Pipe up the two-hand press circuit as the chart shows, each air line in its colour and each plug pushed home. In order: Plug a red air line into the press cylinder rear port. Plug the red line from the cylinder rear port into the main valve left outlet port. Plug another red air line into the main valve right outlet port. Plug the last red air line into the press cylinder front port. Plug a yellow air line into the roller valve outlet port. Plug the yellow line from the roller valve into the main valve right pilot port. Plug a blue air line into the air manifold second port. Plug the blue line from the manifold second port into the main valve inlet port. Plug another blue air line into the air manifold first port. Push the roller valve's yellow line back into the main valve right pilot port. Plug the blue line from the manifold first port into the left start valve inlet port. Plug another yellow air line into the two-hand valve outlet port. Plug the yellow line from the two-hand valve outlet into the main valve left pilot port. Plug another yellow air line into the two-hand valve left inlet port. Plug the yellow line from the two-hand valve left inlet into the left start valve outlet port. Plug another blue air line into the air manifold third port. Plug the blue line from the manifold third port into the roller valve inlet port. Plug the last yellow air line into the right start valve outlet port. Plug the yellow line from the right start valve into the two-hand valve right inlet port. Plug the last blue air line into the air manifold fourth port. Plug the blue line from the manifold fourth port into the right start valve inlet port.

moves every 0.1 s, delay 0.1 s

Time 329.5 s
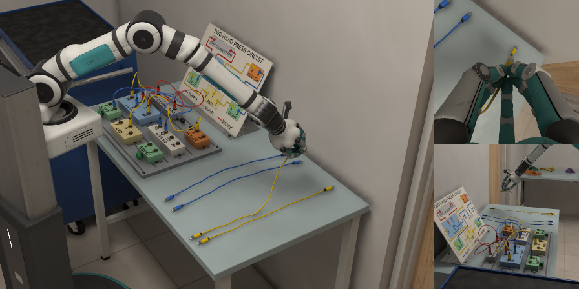C534 R564787676551579535529523407007t500488647i511496647m508509648r494509647l490496647e448680663

R463448481497500503500l507508495
R463448481497500502500r501489495
R464448481497500502500l508508495
R463448481496500501500
R463448482495501500500l508508494
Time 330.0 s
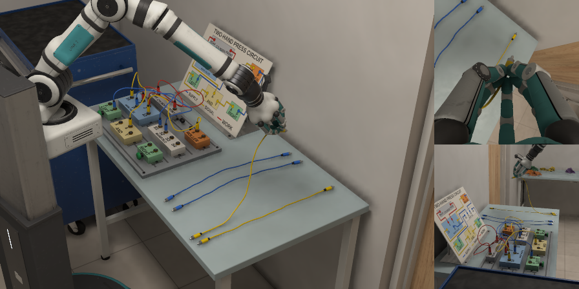C534 R544759665549582530528518406007t500488647i511496647m508509648r494509647l490496647e426657663

R461449487495500500500
R457453496495499501500r501488495
R455464513495496502500
R455478532495492504500l508509494
R457490545495489506500
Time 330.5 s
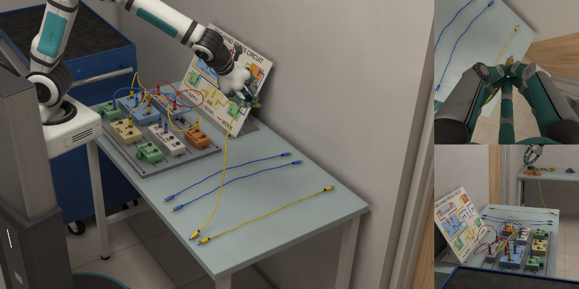C534 R521738669547585525533510406007t500488647i511496647m508509648r494509647l490496647e400645668

R460496550494488506500
R461499551494487506500r501489494
R461499552494485506500
R461499552494485505500l508510493
R461499552493484504500
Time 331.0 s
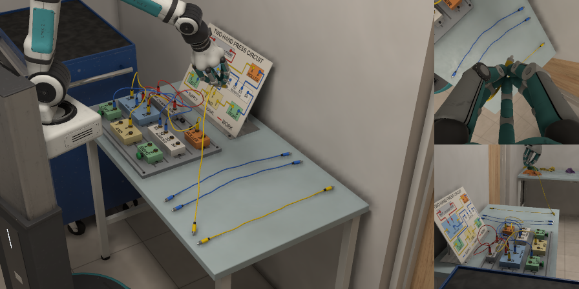C534 R499737697532592524555503416007t500488647i511496647m508509648r494509647l490496647e385642673

R460500551492483503500
R461500551492483503500r500488494
R461499552493482502500
R461499552493481501500l509511494
R461500551492481501500
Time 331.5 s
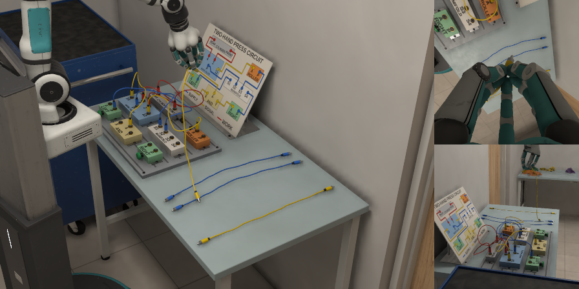C534 R477737725522596518579493439007t500488647i511496647m508509648r494509647l490496647e378641673

R461501550492481501500r501488494
R460508548491481501500l509511493
R458518544489482501500
R458528537487483502500r501487494
R458536530486484503500
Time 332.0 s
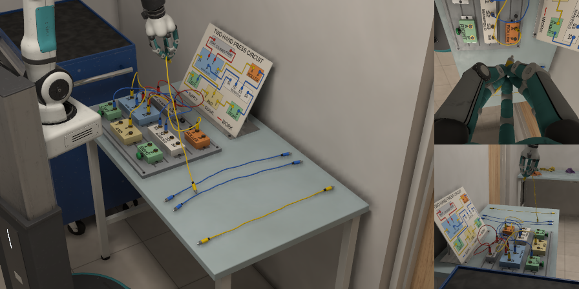C534 R454745750516599504595485472007t500488647i511496647m508509648r494509647l490497647e382642679

R459541526485484503500
R460543524484484502500l508511493
R460544523484484501500r501486494
R459545523485484500500r501486493
R459545522486483499500
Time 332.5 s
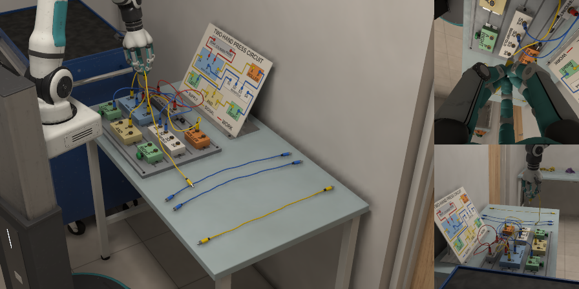C534 R432769764517596478598484507007t500488647i511496647m508509648r494509647l490496647e389648702

R460546521486483497500
R463548519487485496500
R467551517488486496500
R472550514489487496500
R477545511491489496500r501486492
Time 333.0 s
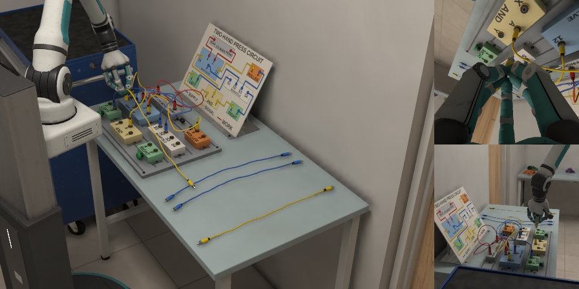C534 R413797774533586461591483539007t500488647i511496647m508509648r494509647l491496647e384665732

R482538508494492497500
R486531506496495499500r501485492
R491520503498497500500
R497508501
hold
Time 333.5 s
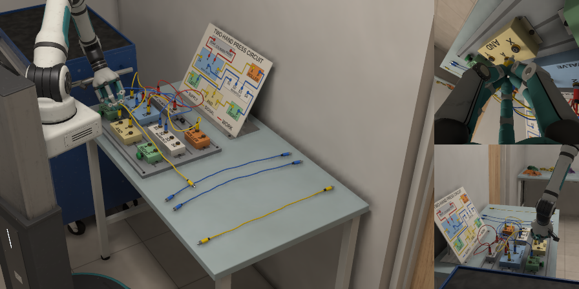C534 R407811778539582457586484548007t500488647i511496647m508509648r494509647l491497646e379677744

Rl507512493
Rr501484492
hold
Rr502484492
R501499498
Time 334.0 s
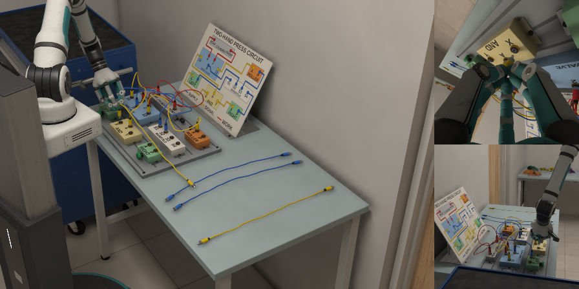C534 R407811778539582458586484548007t500488647i511496647m508509648r493509647l490496646e380677743

hold
hold
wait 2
Rr502484491
hold
Rr502483491
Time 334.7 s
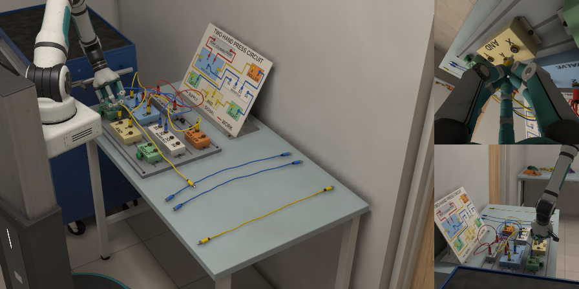C534 R407811777539582458586484548007t500488647i511496647m508509648r494509647l490496646e380677743

R500500498
R499504497501499499500
R499507497502498499500r503483491l507513493
R502508496l507513494
R505507496
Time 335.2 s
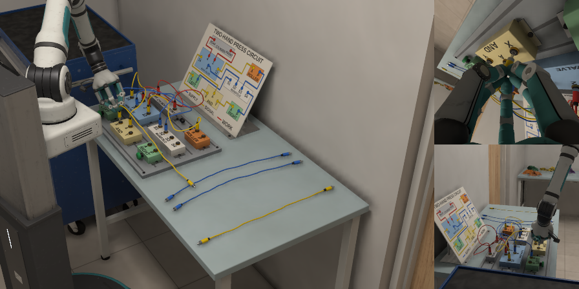C534 R407813777540582460585482549007t500488647i511496647m508509648r494509647l490496646e379678744

R504505497
R500504499
hold
hold
hold
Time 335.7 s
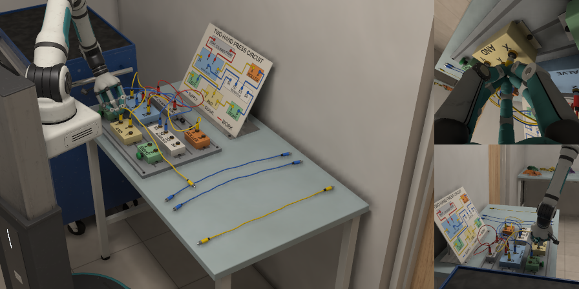C534 R408815777540582460585482549007t500488647i511496647m508509648r493509647l490496647e380679745

R500501498505500504500
R500500497509500508500r504482490l508514493
R501500497510500511500
R501501497510500510500
R500504498507500506500
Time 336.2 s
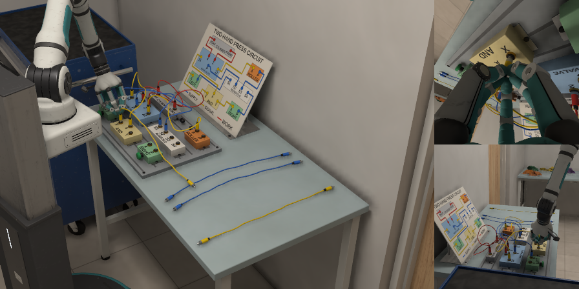C534 R408815777531590470587486547007t500488647i511496647m508509648r493509647l490497647e383672739

R499507498503500503500
R499509498
R500509498r504482489
R500509498
R501511498
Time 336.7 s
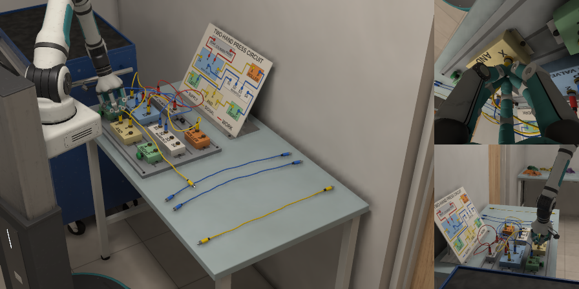C534 R407816777528592474587487547007t500488647i511496647m508509648r494509647l490496647e384672739

R501510498
R501508498
R501505498r504481489l509514493
R501501498
R502498498
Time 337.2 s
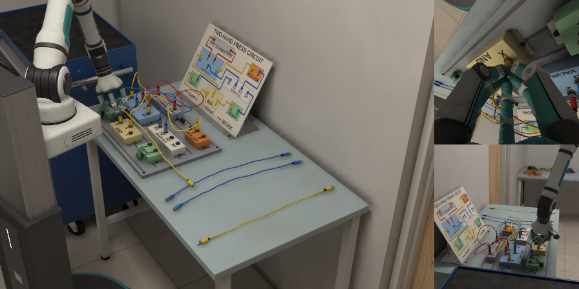C534 R407816777528592473587487547007t500488647i511496647m508509648r494509646l490497646e384672739

R502497498r504481489
Rr504481490
Rm498499499
R500498499
Rr503481489
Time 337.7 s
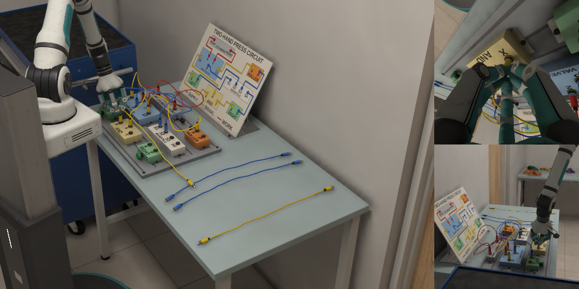C534 R408816776527593474587488547007t500488647i511496647m508509648r494508647l491496647e384672738

Rt500500499i500500499m499500498r502482489l506514493
R500500499t500497499i503499500m501503499r499486490l502513494
R500501499t500493499i506498500m503506499r496490491l497511494
Rt500491499i509497499m505508499r493494491l492510494
Rt500492500i508498500r493495492l491509495
Rr493496494l491508497
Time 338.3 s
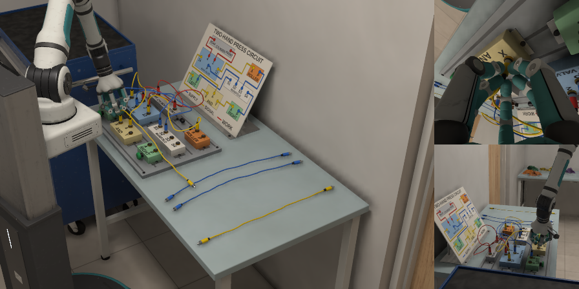C534 R408817777527593474587488547021t500479646i518494646m512516646r489511643l485497643e384672739

Rr495497496l492507498
R499497499r496498498l493506499
R498497500r496499500l494505500
R498497501r497501502l496503502
R498498501r498502503l497502502
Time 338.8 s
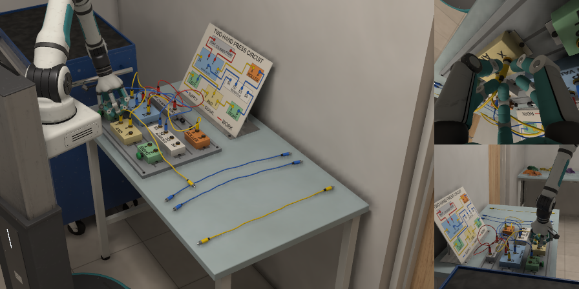C534 R407817777527593474587488547026t500477647i521493647m513518646r486511641l477499643e384672739

R498499500r499503504l499501503
Rr500503504l500499502
R500499499r500504504l501498502
Rr501504502l502497501
Ri501500500m501501501r502503501l501497501
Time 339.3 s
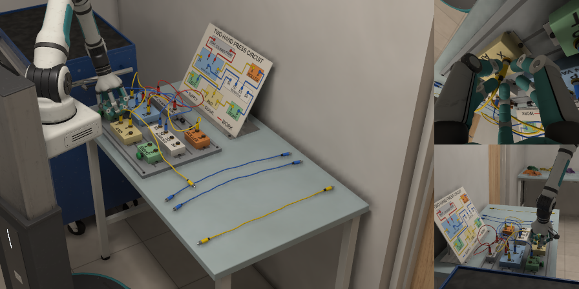C534 R407816778527593474587488547029t500477647i521493647m513518646r485516647l476497647e384672739

R501499497t500496500i504498500m503504500r500505500l498495500
R503499495t500494500i506498500m504505500r498506500l496495500
R504499495
hold
hold
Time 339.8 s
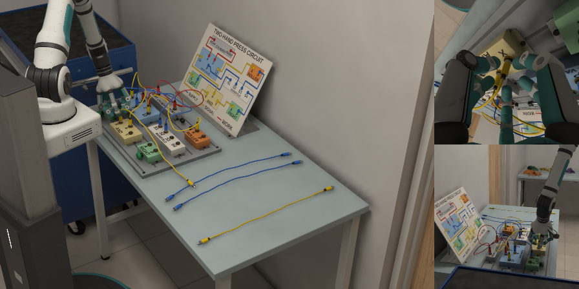C534 R408816776527593474587488547040t500472647i526491647m517522646r484522647l473492647e384672739

hold
hold
R501480497503501500500t500502500i498501500m499499500r501498500l503501500
R501460496505499499500t500505500i495502500m497497500r503495500l506502500
R502448494504488499500
R505446491501476499500t500504500i496501500m497497501
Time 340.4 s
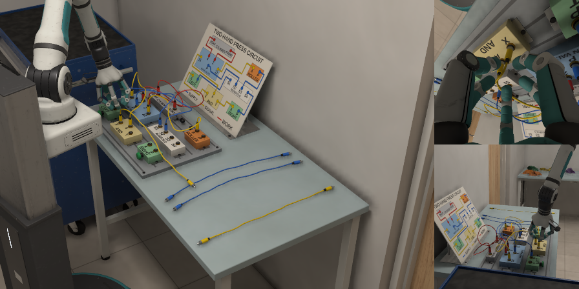C534 R408802776529594481584484553034t500475647i524493647m515521646r485520647l477493647e383661728

R513452482496469498500t500502499i496501498m499498499r502497498l504501498
R521462472491467497500t500507497i490503495m495492496r506492495l510503495
R528478465487467497500t500501500i499500500m500499500r501500500l501500500
R531491462483468498500t500503499i496501498m497496498r503496498l504501498
R531498462480469498500t500504498i494502497m495493497r504494497l507502497
